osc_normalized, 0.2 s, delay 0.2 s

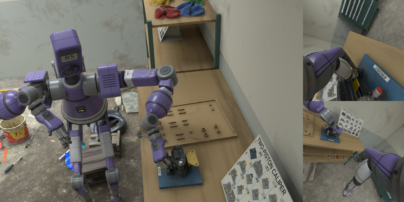R 481 -54 1089, 0 1 -100, 67 74 1, 96, tips 15 -12 123, 21 106 124, 4 106 125, -13 107 122. L 567 398 894, 16 47 -87, -97 26 -4, 2, tips 15 -34 124, 16 -59 126, 6 -44 66, -10 -40 58. Base. Camera 1687 238 2014, -83 8 -55, 15 99 -7

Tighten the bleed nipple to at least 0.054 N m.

[0.000, 0.000, 0.000, 0.000, 0.000, 0.000, -1.00, 0.000, 0.000, 0.000, 0.000, 0.000, 0.000, 0.000, 0.000, 0.000, 0.000, 0.000, 0.000, 0.006, 0.005, -0.001, 0.005, -0.002, 0.655, 0.86, 0.000, 0.006, 0.000, 0.000, -0.006, 0.000, 0.000, 0.000, 0.000, 0.000, 0.000, 0.000, 0.000, 0.000, 0.000]
